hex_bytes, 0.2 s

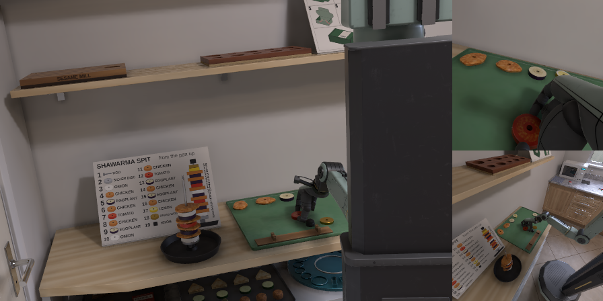R 196 730 1596, -36 93 3, 3 -3 100, 29, tips 21 22 131, 22 89 133, 8 52 82, -13 48 73. Base. Camera 1617, -3 28 96, 100 9 0

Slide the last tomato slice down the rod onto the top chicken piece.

89E7DE6C4800800800C828008008008008008008008017E78008087ED800800800
